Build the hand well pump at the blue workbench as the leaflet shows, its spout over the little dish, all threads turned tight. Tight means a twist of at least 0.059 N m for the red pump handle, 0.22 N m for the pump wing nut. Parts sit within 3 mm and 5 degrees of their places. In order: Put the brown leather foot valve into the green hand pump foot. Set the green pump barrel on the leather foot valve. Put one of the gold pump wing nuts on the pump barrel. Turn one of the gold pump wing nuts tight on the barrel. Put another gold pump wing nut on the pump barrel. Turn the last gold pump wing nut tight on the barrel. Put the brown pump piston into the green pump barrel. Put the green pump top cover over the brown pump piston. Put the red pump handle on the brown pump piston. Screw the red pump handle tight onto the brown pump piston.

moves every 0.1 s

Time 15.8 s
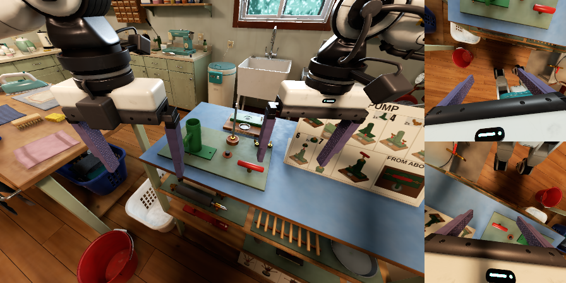C540 R547568310500600500400500509128e611513272 L469562299500600500600500491128e397512286 E505541

hold
B500500506
B500500521
R499500500 L499500500 B500500539
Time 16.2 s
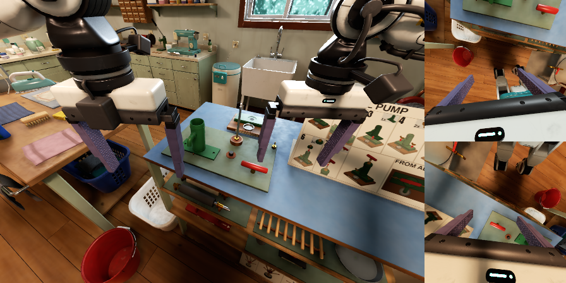C540 R547568310500600500400500509128e611513270 L469562299500600500600500491128e397512288 E505541

B500500548
B500500546
R500500500 B500500532
B501500515
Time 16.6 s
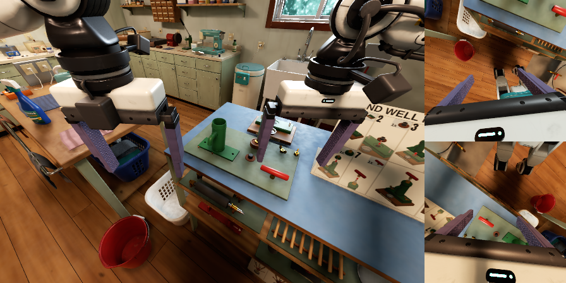C540 R547568310500600500400500509128e611513272 L469562299500600500600500491128e397512287 E505541

R502500500 B505500510
B513500519
R499500501 B522501535
B531501548
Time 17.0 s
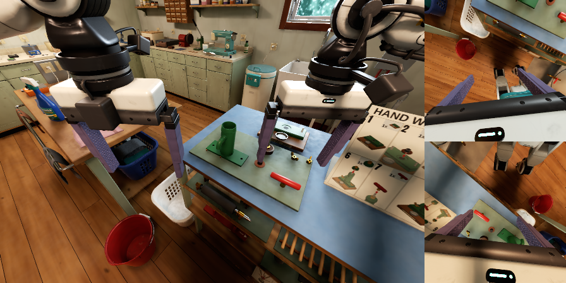C540 R547568310500600500400500509128e612513268 L468562299500600500600500491128e398512287 E505541

R498501502 B537502559
B541502566
L499500500 B544503571
B545503573
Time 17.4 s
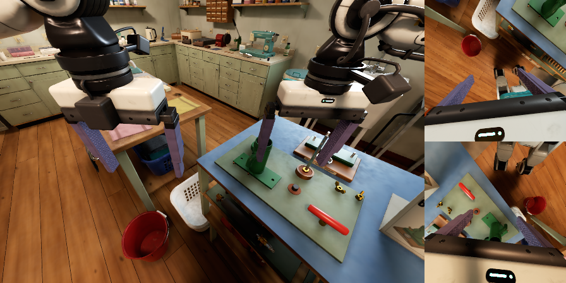C540 R547568311500600500400500509128e612513267 L468562299500600500600500491128e398512286 E505541

B544503571
B541503567
B537502560
B531502550
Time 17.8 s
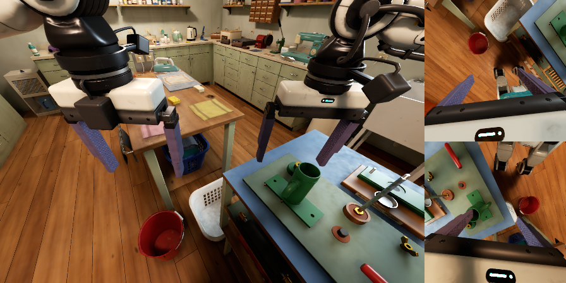C540 R547568310500600499400500509128e612513268 L468562298500600500600500491128e398512286 E505541

B523501538
L501500499 B515500525
R501499498 B507500511
hold
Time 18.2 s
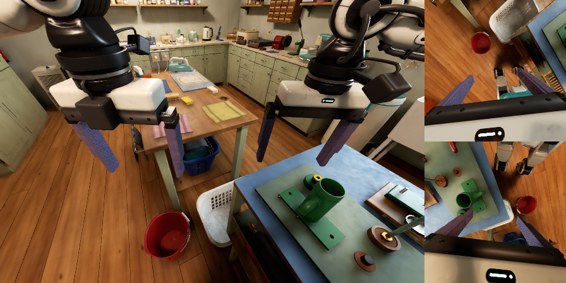C540 R547568310500600499400500509128e611513272 L468562299500600500600500491128e396512286 E505541

hold
hold
hold
hold
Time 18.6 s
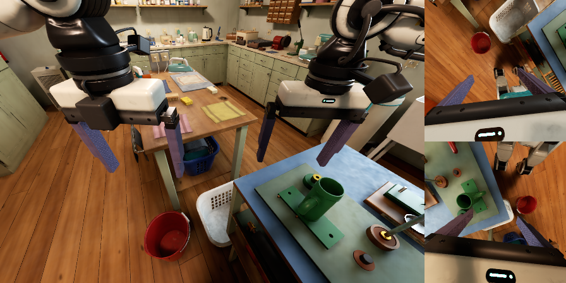C540 R547568310500600500400500509128e611513272 L468562299500600500600500491128e396512286 E505541

E494500
E474500
E443500
E409499
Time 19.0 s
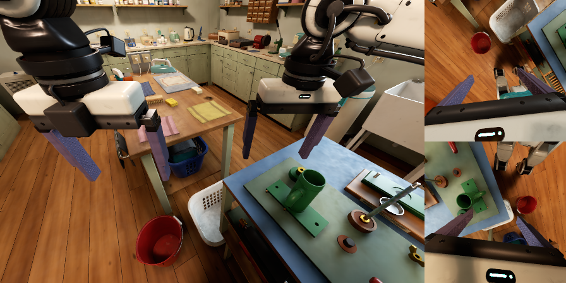C540 R535568316500600500400500495128e603513287 L459562293500600500600500505128e389512270 E497541

E381499
E364499
E360499
E370499
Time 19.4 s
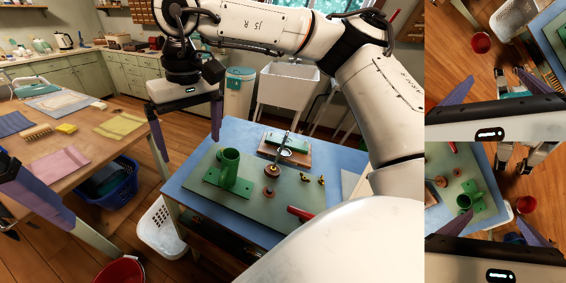C540 R482568320500600500419500441128e555513333 L430562259500600500581500559128e385512202 E464540

E392499
E425499
hold
hold
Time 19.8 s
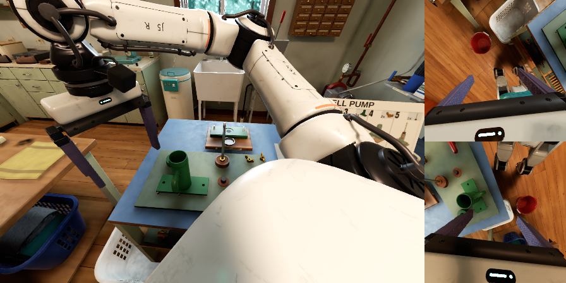C540 R454568309500600500442500419128e519513344 L424562235500600500558500581128e399512166 E446540

hold
hold
hold
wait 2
R508501503500507500460 L500492500
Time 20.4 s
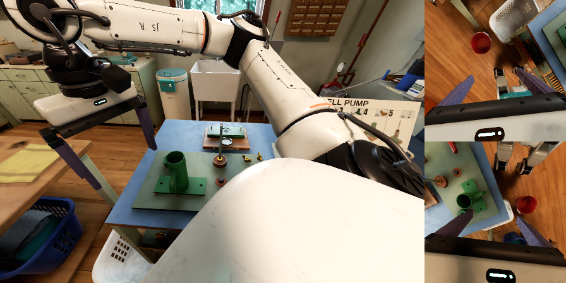C540 R454568308500600500442500419128e518513344 L424562234500600500557500582128e400512165 E445540

R516503507500516500460 L500484500
R526504512500525500460 L501482500
R532505514500532500500 L500485500
R536506515500536500460 L500491500
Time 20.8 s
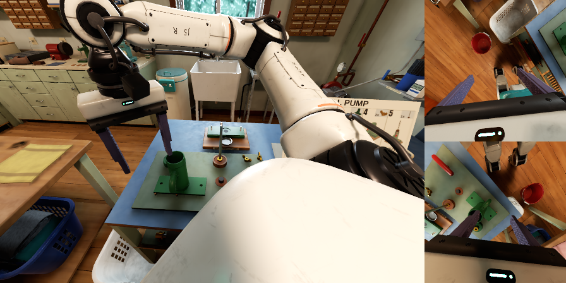C540 R465570314500600500414500449088e529514348 L424555234500600500557500582128e400509166 E445540

R536506516500537500460e541505505
R536506517499537499500e542506503
R537506516499536499500
R537506516500536499500
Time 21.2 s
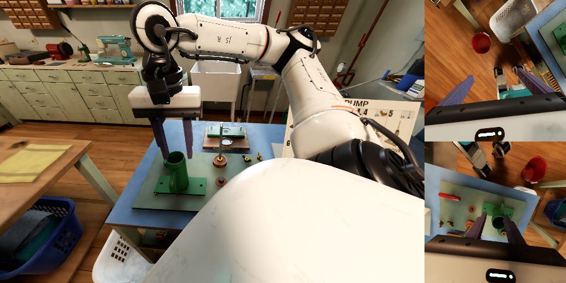C540 R482573321499600499400499503050e548518349 L424555234500600500557500582128e401509166 E445540

R537507516500537499500 L500500500
R536511516500537499500
R535516515500535499500
R531527513500531499500
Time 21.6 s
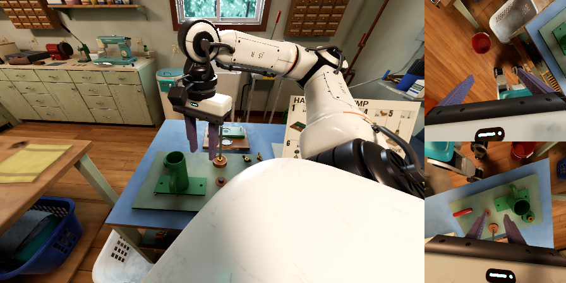C540 R497579328500600500416500554050e566527347 L424555234500600500557500582128e400509166 E445540

R526539512500526500500
R521546510500521500500
R518548508500518499500
R516548506501516499500
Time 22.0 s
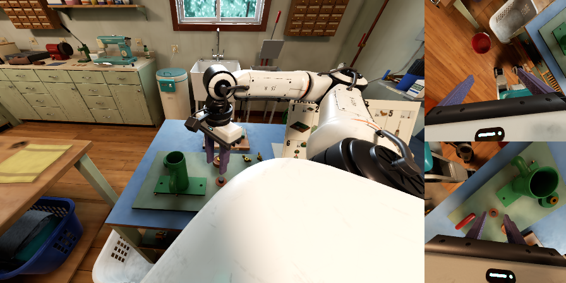C540 R506599332500600499437501578050e579537342 L424555234500600500557500582128e400509166 E445540

R514545506501514500500
R511534505500510501500
R508522503500507500500
R504511502501504500500
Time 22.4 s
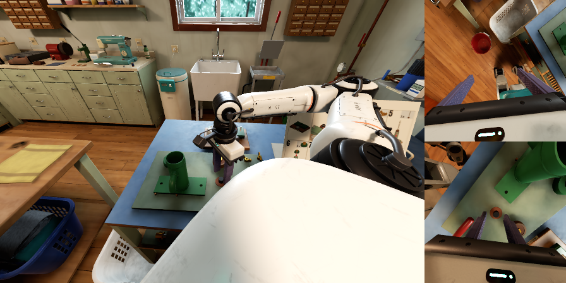C540 R511613333500600500449501586050e585541338 L424555234500600500557500582128e400509166 E445540

hold
hold
hold
R498506501
R498513501499500500500
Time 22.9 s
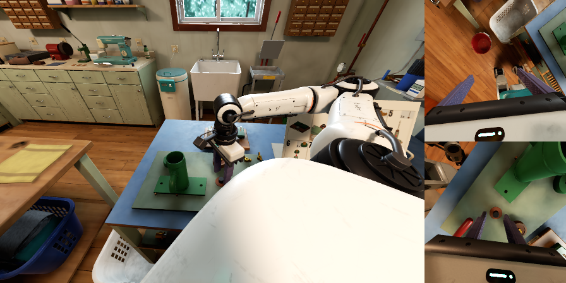C540 R510614334500600500449500586050e585541338 L424555234500600500557500582128e400509166 E445540

R499515501
R500513500
R500508500
hold
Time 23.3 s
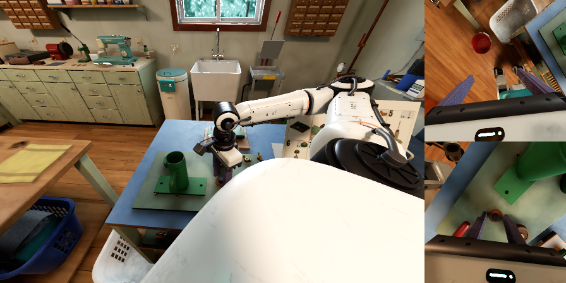C540 R510619334500600499449501586050e584541339 L424555234500600500557500582128e400509166 E445540

hold
R500500500500500500460
R500500500500500500460
R500500500500500500460
hold
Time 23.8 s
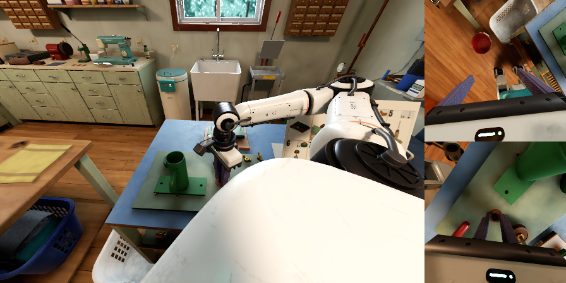C540 R510619334500600499449500586020e584541339 L424555234500600500557500582128e401509166 E445540

R500500500500500500471
hold
R500498500
R500490500
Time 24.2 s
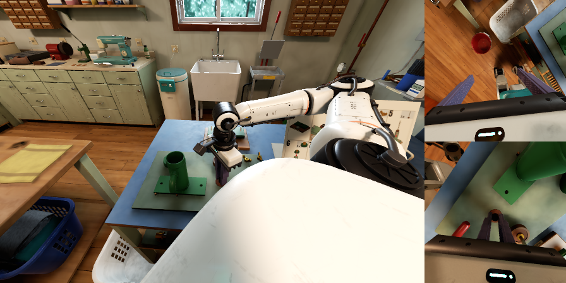C540 R510619334500600499449501586019e584541339 L424555234500600500557500582128e401509166 E445540

R501479501
R504467504e508504494
R508459507e509506492
R514462513
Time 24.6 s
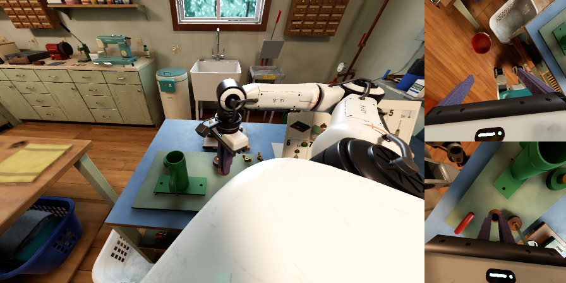C540 R512603336499600500449500586019e587542337 L424554234500600500557500582128e401509166 E445540

R519471520
R525484528
R528494537
R527502542e511508489
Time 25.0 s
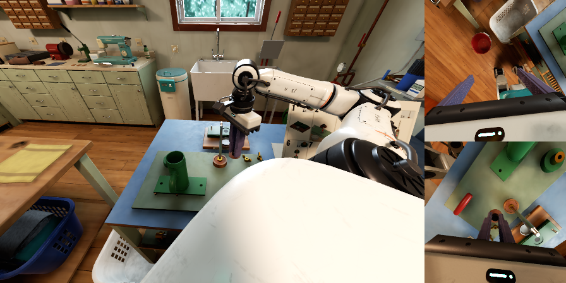C540 R523597350499600499449501586019e594545331 L424555234500600500557500582128e400509166 E445540

R523507545e504506495
R517510548
R512510550
R505510551
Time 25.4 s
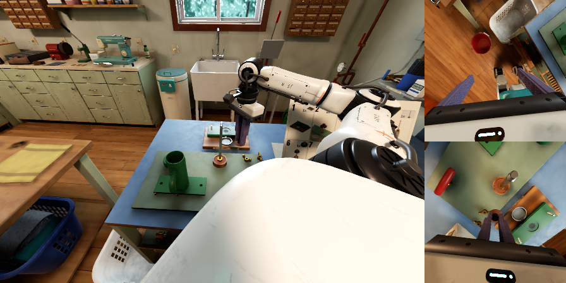C540 R530601371500600498450502586019e594545331 L424554234500600500557500582128e401509166 E445540

R499510552
R492510551
R487510550
R483510547
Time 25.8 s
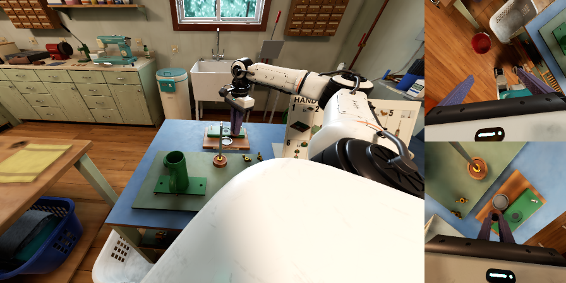C540 R527605392500600498450502586019e583539340 L424554234500600500557500582128e401509166 E445540

R481509543
R483508533e468489514
R487505522e477491509
R493502511
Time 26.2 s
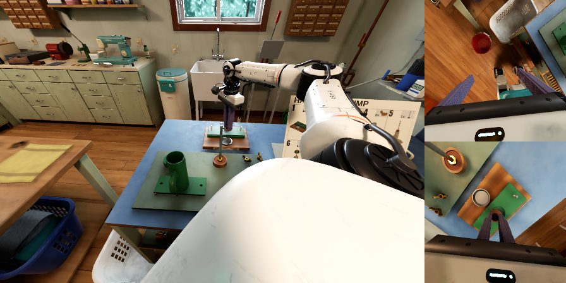C540 R521609405500600499449501586019e569535347 L424555234500600500557500582128e401509166 E445540

R497501503
hold
hold
R497502501501500500500
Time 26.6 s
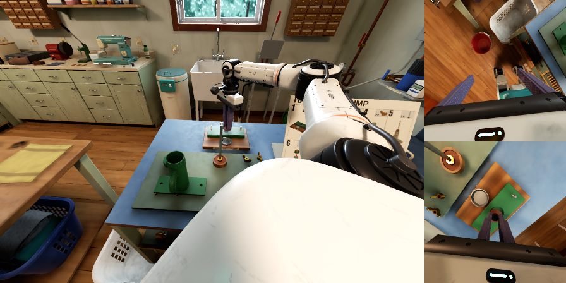C540 R520609405500600500449500586019e568535347 L424555234500600500557500582128e401509166 E445540

R495505502
R496507501
R499507500
R500507500
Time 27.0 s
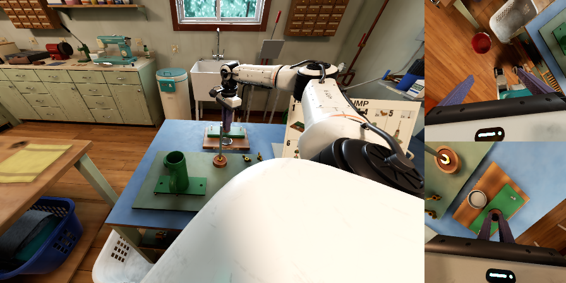C540 R519612405500600500449500586019e567535348 L424555234500600500557500582128e401509166 E445540

R500506500
R500503500
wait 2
R500501500500500500521
hold
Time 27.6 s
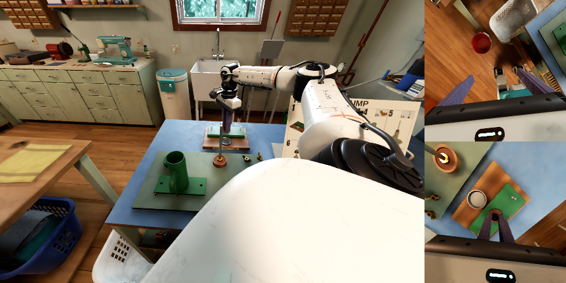C540 R519613405500600500449500586019e566535348 L424555234500600500557500582128e401509166 E445540

hold
hold
hold
hold
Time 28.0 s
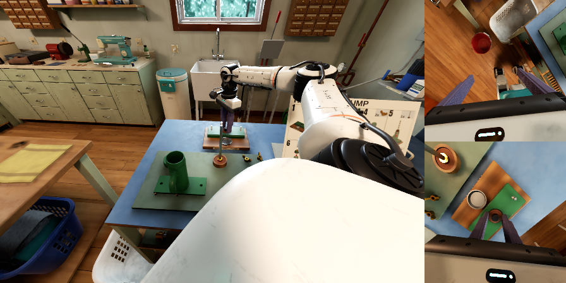C540 R519613405500600500449500586040e566535348 L424555234500600500557500582128e401509166 E445540

R500494500
R499484499
R496473497500499500540
R491465492500499500540
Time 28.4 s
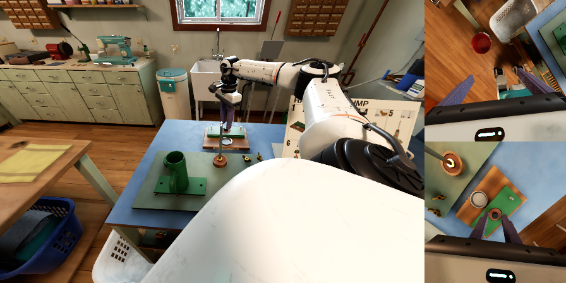C540 R518604404500600500449500586040e567534348 L424555234500600500557500582128e400509166 E445540

R483466484500498500540
R473473474500495500540
R466480467500494500540
R464484462499494500520
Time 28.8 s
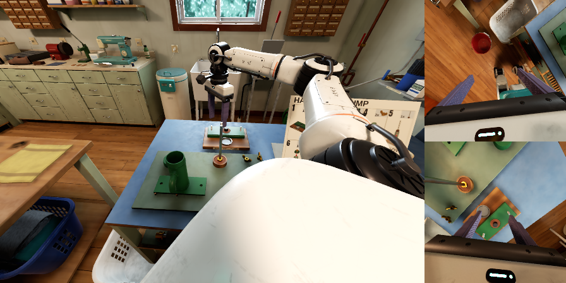C540 R506593392500600501443499582080e567532348 L424555234500600500557500582128e401509166 E445540

R465485459499493500500e491491502
R467485458499493500500e490489502
R469485457499494500500
R471486455499493500500
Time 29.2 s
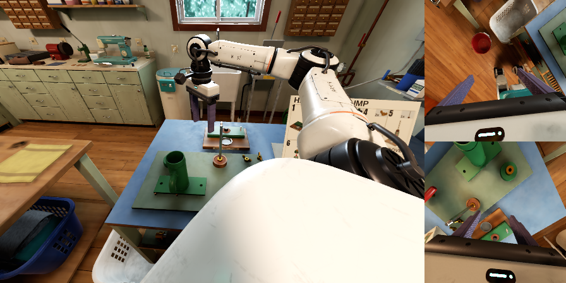C540 R491587374500600501435499576085e563528349 L424555234500600500557500582128e401509166 E445540

R473486454499493500500
R475485453499493500500
R478486451499494500500
R480487451499494500500e484488501
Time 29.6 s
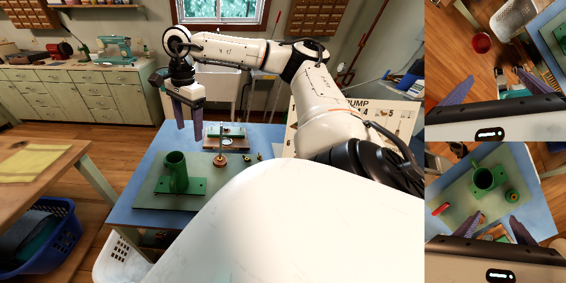C540 R481580353500600501428500569085e556525349 L424555234500600500557500582128e401509166 E445540

R481491451499493501500e483486500
R483497450499493501500
R488502457499495500500
R492505469499496500500
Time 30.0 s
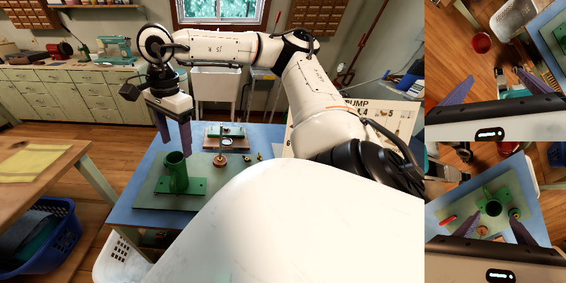C540 R475579333500600501422500562085e548520350 L424555234500600500557500582128e401509166 E445540

R496505482
hold
R499500499
R500500500
hold
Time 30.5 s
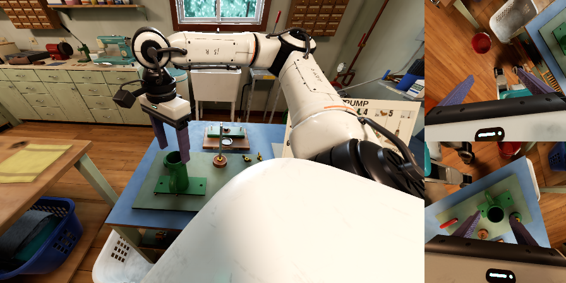C540 R474580330500600500421500561085e546519350 L424555234500600500557500582128e401509166 E445540

R500504500
R499510500
R499516500500499500500
R500521500
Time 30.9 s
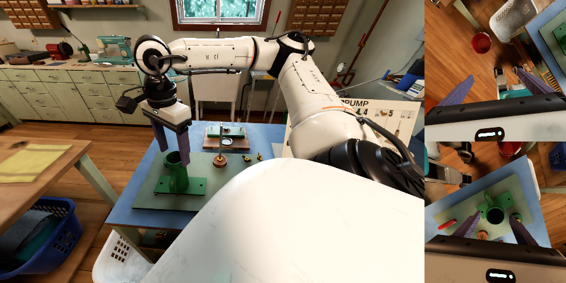C540 R474584330500600500421500561085e546521350 L424555234500600500557500582128e401509166 E445540

R500523500
R500522500
R500520500e499502500
R500517500e499502500
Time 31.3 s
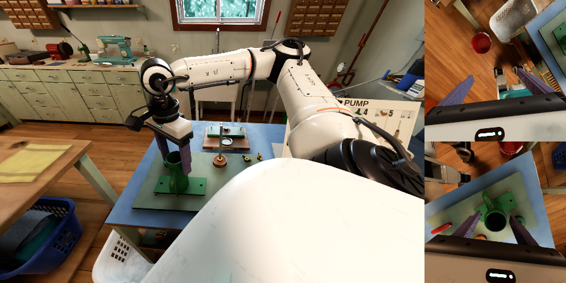C540 R474594330500600500421500561085e546523351 L424555234500600500557500582128e401509166 E445540

R499510500
R500505500
hold
hold
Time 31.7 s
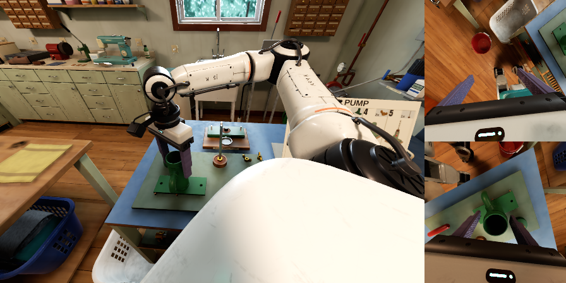C540 R474597330500600500420500561085e546524351 L424554234500600500557500582128e401509166 E445540

R500499500500500500460
R500499500500500500460
R500500500500500500460
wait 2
R500500500500500500460
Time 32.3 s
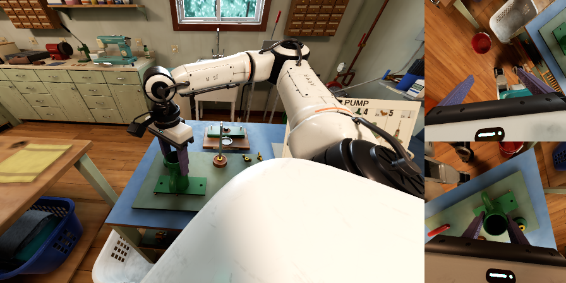C540 R474597330500600500421500561057e546524351 L424554234500600500557500582128e401509166 E445540

R500500500500500500490
R500500500500500500490
R500494501500500500490
R500483502
R498470507
